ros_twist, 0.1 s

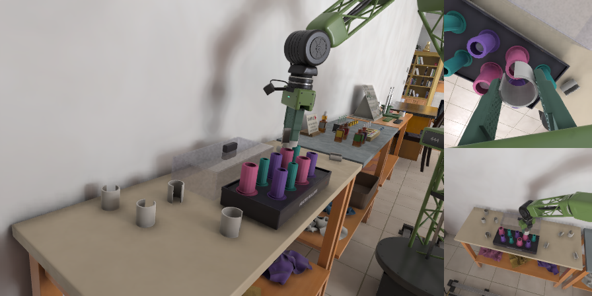R 1010 69 143, 0 0 -100, -20 -98 0, 44. Base. Camera 1486 743 332, -36 -89 -29, -93 34 11

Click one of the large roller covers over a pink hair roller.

twist: {linear: {x: 0.000, y: 0.000, z: 0.000}, angular: {x: -0.02, y: 0.03, z: 0.00}}
gripper: {position: 0.034}
cmd_vel: {linear: {x: 0.000, y: 0.000}, angular: {z: 0.00}}
